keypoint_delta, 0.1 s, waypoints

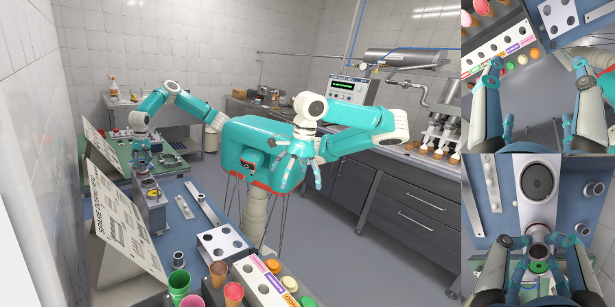R -378 503 984, 0 100 -1, -97 0 24, 29, tips 0 -21 123, 21 0 122, 0 22 123, -21 0 122. L 218 318 607, 0 100 0, -78 0 63, 126, tips 0 73 123, 73 0 123, 0 -73 123, -73 0 123. Base. Camera 736, 3 39 92, 100 -8 0

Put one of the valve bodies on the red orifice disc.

R500510501486499502513499496t500516492i477500488m500476487r522500488 L501500500500500500500499500 B499500500
